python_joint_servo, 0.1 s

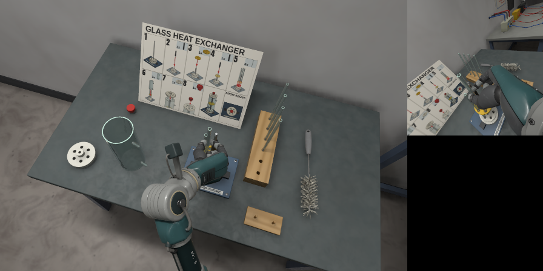R joints 40 25 -26 108 -4 -89 112, 674 -186 285, 77 30 -56, 34 -94 -3, 0, tips 16 36 124, 17 56 125, 7 45 63, -10 43 56, -22 42 51. Torso joints 664. Base. Camera 375 -235 918, 45 9 -89, 29 -96 4
arm.servo_j([0.692, 0.438, -0.445, 1.890, -0.076, -1.547, 1.960])
arm.gripper.move(0.000)
arm.move_thumb(0.016, 0.036, 0.124)
arm.move_index(0.017, 0.056, 0.125)
arm.move_middle(0.007, 0.045, 0.063)
arm.move_ring(-0.010, 0.043, 0.056)
arm.move_little(-0.022, 0.042, 0.051)
torso.move(0.664)
base.move(0.000, 0.000, 0.000)

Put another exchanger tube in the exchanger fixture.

arm.servo_j([0.623, 0.446, -0.461, 1.875, -0.115, -1.475, 2.003])
arm.move_thumb(0.017, 0.047, 0.121)
arm.move_index(0.018, 0.047, 0.122)
arm.move_middle(0.006, 0.044, 0.063)
arm.move_ring(-0.011, 0.043, 0.056)
